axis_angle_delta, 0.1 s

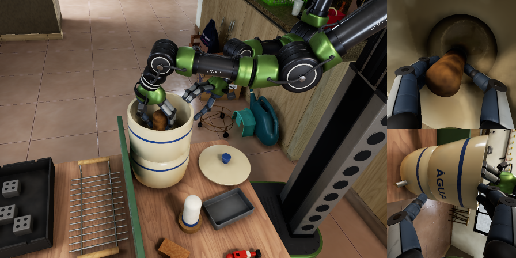R 547 58 246, 73 51 -46, 37 26 89, 96, tips 0 -57 146, 12 56 147, -12 56 146. L 656 134 230, -26 8 -96, 91 -30 -27, 42, tips 0 30 145, 12 -29 146, -12 -29 147. Base. Camera 640 787 806, -11 -74 -67, -99 5 10

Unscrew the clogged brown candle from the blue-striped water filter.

right position: -0.3 -0.2 -1.6; rotation: -0.54 0.84 -0.01 3.1; gripper: 8.1; thumb: 0.0 0.0 0.0; index: 0.0 -2.9 0.0; middle: 0.0 -2.8 0.0
left position: 0.0 0.0 -0.1; rotation: 0.09 0.08 -0.99 0.6; gripper: 2.9; thumb: 0.0 0.0 -0.1; index: 0.0 0.1 0.0; middle: 0.0 0.1 0.0
base: 0.0 0.0 0.0
